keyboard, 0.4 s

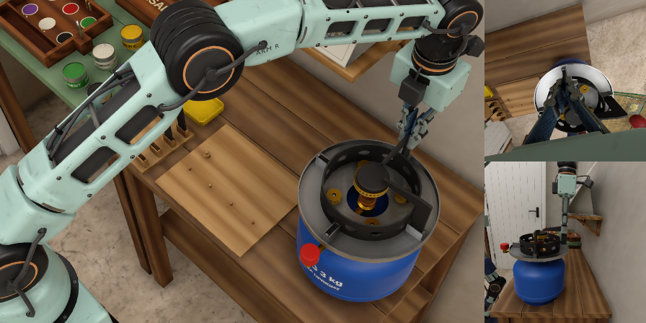R 262 911 678, 0 100 0, 71 0 -70, 4. Camera 1214, -2 82 57, 100 2 0

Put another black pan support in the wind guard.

> d1 f4 z13
